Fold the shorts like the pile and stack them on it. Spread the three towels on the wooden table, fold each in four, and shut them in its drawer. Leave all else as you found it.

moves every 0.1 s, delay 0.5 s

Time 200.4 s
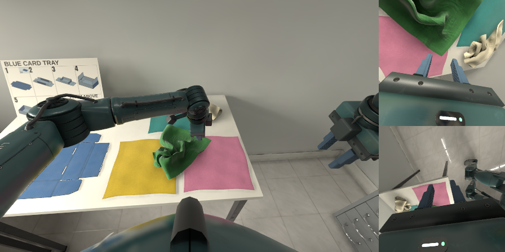C545 R583582306500599510500510401040e634542247 L511617358510593534504465594047e436557309 E500545

L504508505497485493500
L503508506497485494500
L503509505497485494500
L503509505497486494496
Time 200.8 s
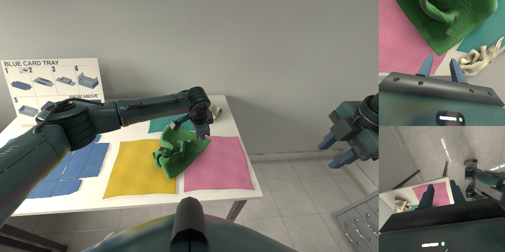C545 R583582306500599510500510401040e634542247 L512620360511594532479471593041e439560309 E500545

L503509506497485494500
L504509506497485494497
L504509506497485494500
L503510506497485493500
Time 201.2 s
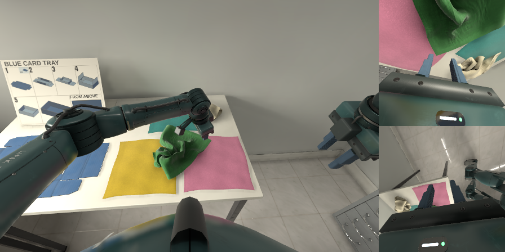C545 R583582306500599510500510401040e634542247 L514624362513594530455478587041e442563308 E500545

L503510506497485493500
L502509506497486494500
L502508505498489496500
L502505504499492497503
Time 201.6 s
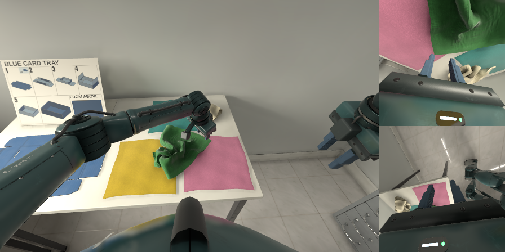C545 R583582306500599510500510401040e634542247 L515627365515594529434487575036e445566307 E500545

L501502502499496498500
L500501500500499499497
L500500500500500500500
hold
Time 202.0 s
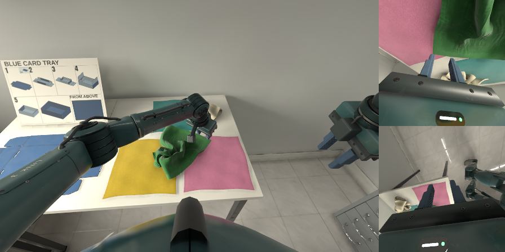C545 R583582306500599510500510401040e634542247 L517632368518594528419498559036e448569306 E500545

hold
hold
L500505500
L500510500
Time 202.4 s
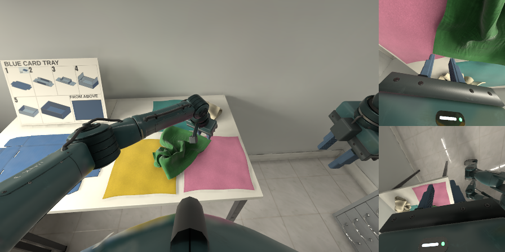C545 R583582306500599510500510401040e634542247 L517633368519594529416500554034e450570305 E500545

L500512499
L500510499
L501506500
hold
hold
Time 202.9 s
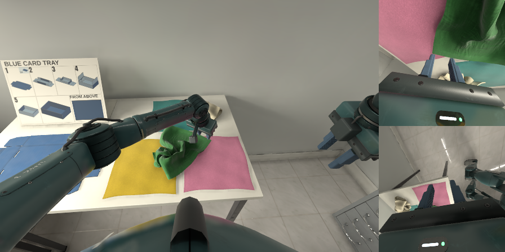C545 R583582306500599510500510401040e634542247 L517633369519594528416500554034e450571305 E500545

hold
hold
L500501500
L500502501
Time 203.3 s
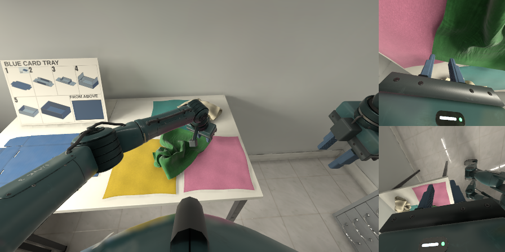C545 R583582306500599510500510401040e634542247 L517638368519594528416500554034e451572304 E500545

L500503501
hold
L500502500
L501503501
L501503501
L501502500
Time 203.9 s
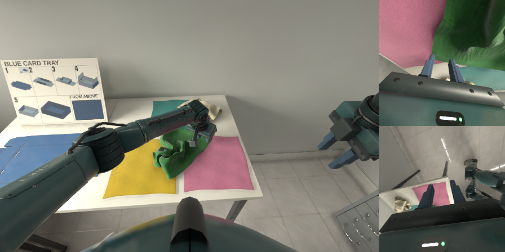C545 R583582306500599510500510401040e634542247 L517638369519594528416500554034e452572304 E500545

L500502500
L500502501
L501502501
L501502500500500500492
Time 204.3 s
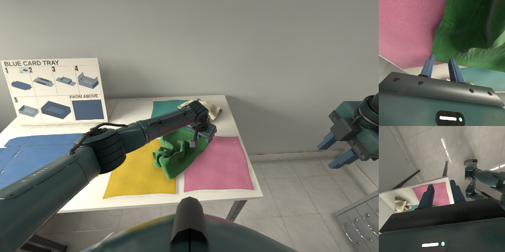C545 R583582306500599510500510401040e634542247 L517639369518594528416500554034e453573304 E500545

L500502500
L500503501
L500503501500500500503
L500502500500500500497
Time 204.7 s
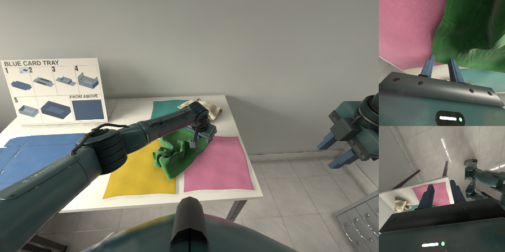C545 R583582306500599510500510401040e634542247 L518640369519594528416500554034e453573303 E500545

hold
L499503500
hold
L499503500500500500493
